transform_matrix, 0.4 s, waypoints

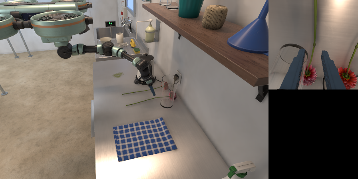R 632 -288 77, 36 -5 -93, 0 100 -5, 32. Camera 310 -1120 784, 17 77 -61, 98 -22 -1
matrix: -0.935 0.002 0.355 0.632 -0.015 0.999 -0.045 -0.288 -0.355 -0.047 -0.934 0.077; gripper: 0.032

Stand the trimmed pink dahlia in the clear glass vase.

matrix: -0.934 0.001 0.357 0.652 -0.016 0.999 -0.046 -0.288 -0.357 -0.049 -0.933 0.016
